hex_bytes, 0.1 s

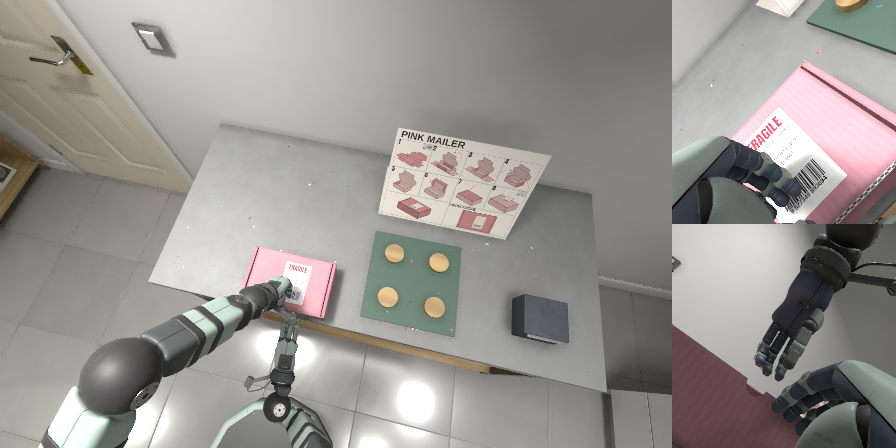R -141 970 101, -1 51 86, 25 -83 50, 39, tips 13 15 104, 18 64 105, 3 68 105, -11 65 102. L -138 908 160, 5 96 -28, -22 -26 -94, 22, tips 13 -23 105, 18 -56 105, 3 -59 106, -10 -56 102. Base. Camera 1819, 0 92 39, 100 0 0

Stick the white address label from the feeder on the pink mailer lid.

7B48387B18308107FF5AE80080080080080080080080080080080080079B8137B380080080080880082B8008007D78008067DC8008007D0800800800800
